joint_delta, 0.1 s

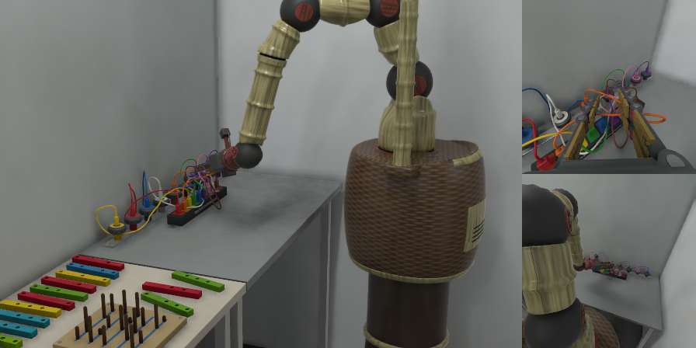R joints -39 22 60 83 -108 64 -16, 620 179 139, 84 -41 -36, -44 -90 1, 38. Torso joints 300. Base. Camera -664 1892 734, 51 -81 -28, -85 -53 0

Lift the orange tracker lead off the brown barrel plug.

R490493500509512503499512 B500500500
